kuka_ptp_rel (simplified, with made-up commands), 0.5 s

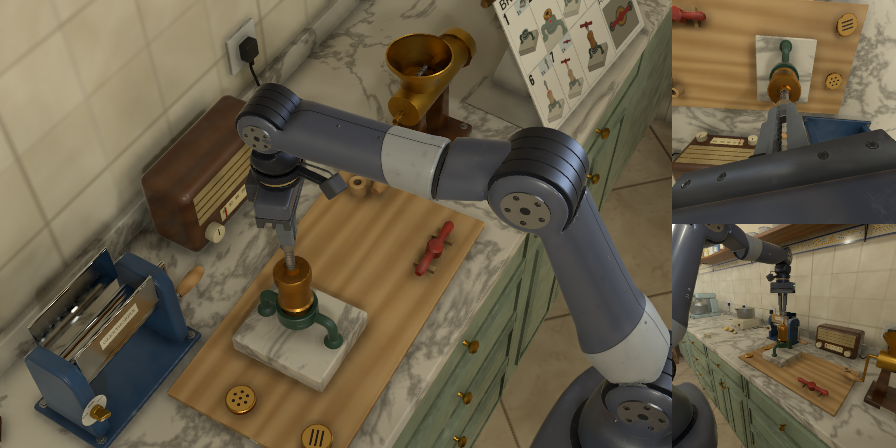R joints -10 36 52 0 92 166, 580 93 284, -1 0 -100, -40 92 0, 9. Torso joints 541. Base. Camera 15 715 1296, 39 -51 -77, -83 -56 -5

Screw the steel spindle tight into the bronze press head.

PTP_REL {A1 0.00, A2 -0.27, A3 0.42, A4 0.03, A5 -0.20, A6 0.47}
GRIP(20.1)
